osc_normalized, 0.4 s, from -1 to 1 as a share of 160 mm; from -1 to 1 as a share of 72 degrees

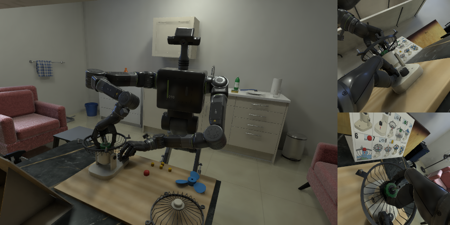R 484 -221 900, 1 1 -100, 49 -87 0, 41, tips 14 18 124, 24 75 125, 6 74 125, -10 43 56, -22 42 50. L 413 -185 794, 61 -44 -67, -54 39 -75, 0, tips 16 -49 121, 25 -51 126, 6 -51 125, -10 -43 56, -22 -42 51. Base. Camera 1086 239 1267, -92 -27 -28, -30 95 6

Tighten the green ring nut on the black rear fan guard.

[0.003, 0.004, -0.003, -0.005, 0.000, -0.575, 0.45, 0.000, 0.000, 0.000, 0.000, 0.000, 0.000, 0.000, 0.000, 0.000, 0.000, 0.000, 0.000, 0.000, 0.000, 0.000, 0.000, 0.000, 0.000, 0.000, 0.000, 0.000, 1.00, 0.000, 0.000, 0.000, 0.000, 0.000, 0.000, 0.000, 0.000, 0.000, 0.000, 0.000, 0.000, 0.000, 0.000, 0.000, 0.000, 0.000, 0.000]
